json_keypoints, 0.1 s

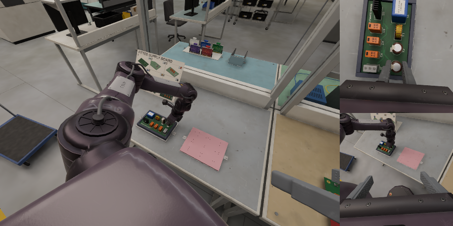R 303 -18 532, 21 64 -74, 83 -52 -22, 110. L 419 488 60, -16 37 -91, 93 38 0, 24. Base. Camera 103 63 742, 40 53 -75, 79 -61 0
{"right": {"points": [277.7, -95.5, 620.1, 248.9, 15.3, 545.8, 356.5, -52.0, 517.6]}, "left": {"points": [437.3, 442.7, 169.7, 438.6, 495.7, 59.9, 398.4, 479.3, 60.0]}, "base": [0.0, 0.0, 0.000]}

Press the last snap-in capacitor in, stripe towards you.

{"right": {"points": [277.5, -95.3, 620.1, 248.9, 15.5, 545.8, 356.5, -51.7, 517.6]}, "left": {"points": [435.7, 441.8, 169.6, 426.4, 490.4, 59.8, 407.5, 482.7, 59.9]}}
